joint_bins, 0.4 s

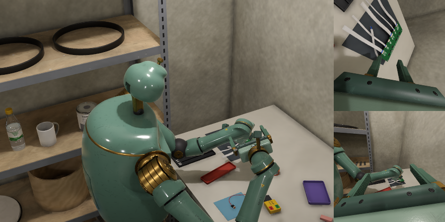R joints 42 46 -18 120 -81 64 -70, 428 -110 1237, 15 99 -7, 95 -12 29, 110. L joints 39 -13 -12 80 -9 -118 -10, 591 217 968, 39 61 -68, 63 36 69, 43. Torso joints 370. Camera -173 -1283 2191, 21 81 -54, 96 -27 -4

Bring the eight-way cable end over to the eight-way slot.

128 128 128 128 128 128 128 255 141 125 151 105 142 101 100 100 128
